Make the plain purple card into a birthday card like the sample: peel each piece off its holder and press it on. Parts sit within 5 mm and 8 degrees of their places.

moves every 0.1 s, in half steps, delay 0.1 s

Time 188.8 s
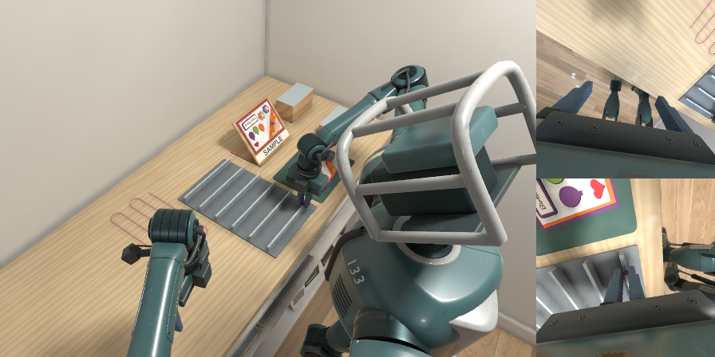C546 R534724443498600497582500443011e598636468 L470676337501600500529500596110e472635264

R527480556500498500500
R537494580502498499500
R543502590
R546502591503498498500
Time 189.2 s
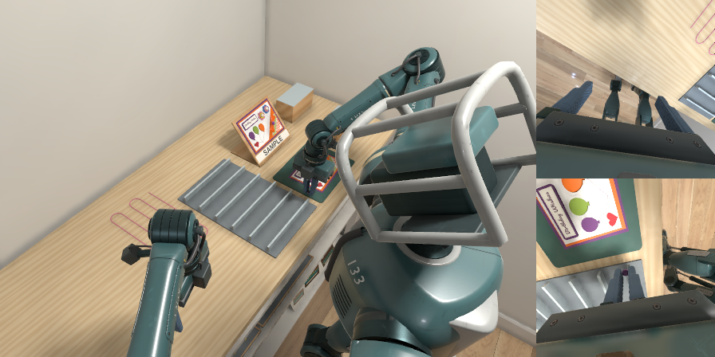C546 R539721453498600497583500444011e601622463 L470676337501600500529500596110e472635264

R546502591
R545504589503498498500
R544504592
R543506590503498498500
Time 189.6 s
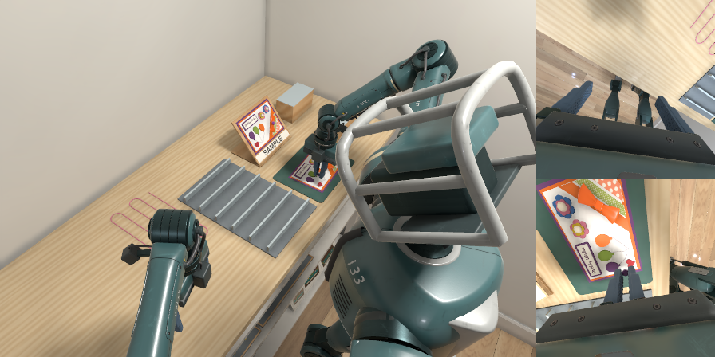C546 R549721473499600498584500445011e604616460 L470676337501600500529500596110e472635264

R542510584
R537514571502496499500
R526516552
R515514531
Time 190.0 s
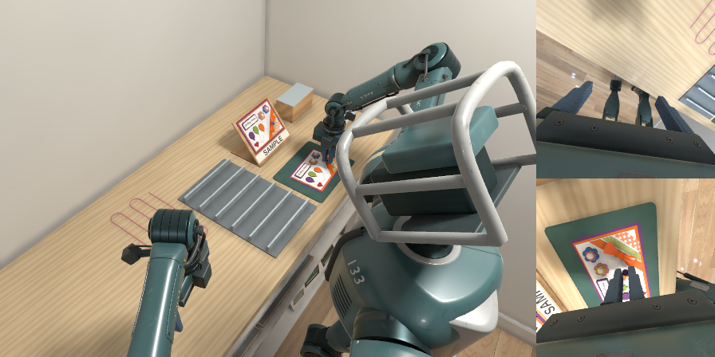C546 R557723490499600499584500446011e606619460 L470676337501600500529500596110e472635264

R506508515
hold
R500500500
hold
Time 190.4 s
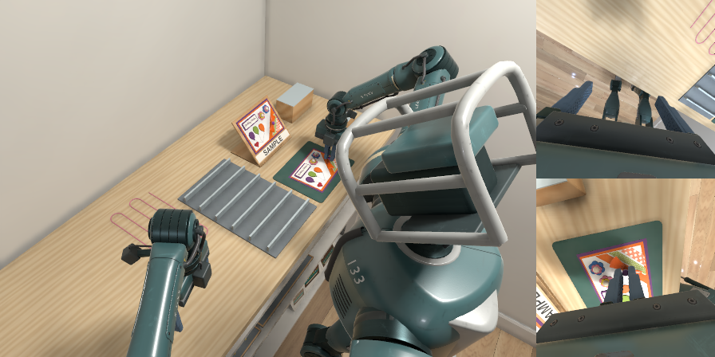C546 R559725494500600500585500447011e606621461 L470676337501600500529500596110e472635264

hold
R499508498
R498514497
R499514498
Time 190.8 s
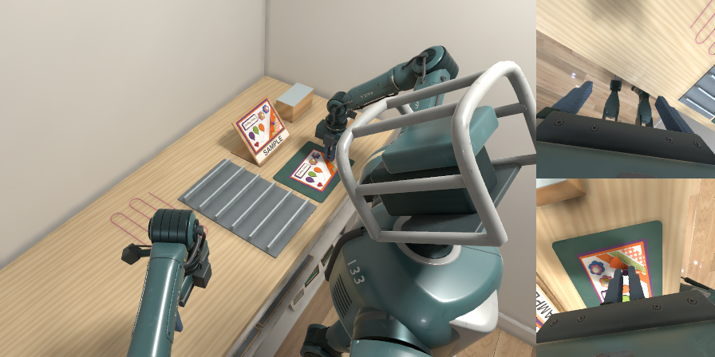C546 R559725494500600500585500447011e606621461 L471676337501600500529500596110e472635264

R500510500
hold
R499502498502500499504
hold
